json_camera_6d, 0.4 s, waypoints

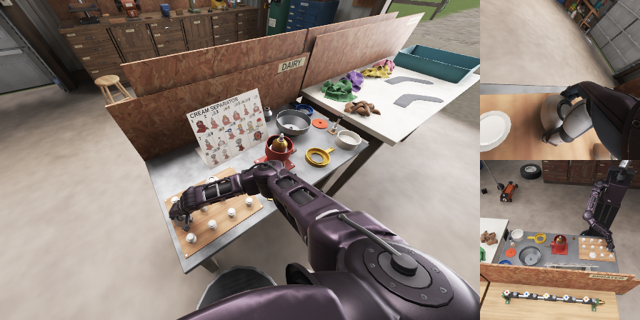R -235 243 662, 8 66 75, -98 -10 20, 57, tips 13 4 105, 20 76 105, 5 71 105, -8 33 49, -18 34 44. Base. Head -18 50. Camera 679, 0 -64 -77
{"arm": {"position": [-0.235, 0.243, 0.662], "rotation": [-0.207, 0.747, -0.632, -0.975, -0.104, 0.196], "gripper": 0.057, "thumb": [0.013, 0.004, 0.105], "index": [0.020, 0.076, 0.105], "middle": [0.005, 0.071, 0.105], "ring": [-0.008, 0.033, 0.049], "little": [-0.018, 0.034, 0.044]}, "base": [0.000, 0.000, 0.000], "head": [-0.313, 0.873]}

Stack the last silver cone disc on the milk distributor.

{"arm": {"position": [-0.234, 0.238, 0.657], "rotation": [-0.207, 0.747, -0.632, -0.975, -0.103, 0.197], "gripper": 0.042, "thumb": [0.014, 0.015, 0.105], "index": [0.019, 0.069, 0.106], "middle": [0.005, 0.070, 0.105], "ring": [-0.008, 0.034, 0.048], "little": [-0.018, 0.034, 0.043]}, "base": [0.000, 0.000, 0.000], "head": [-0.313, 0.873]}
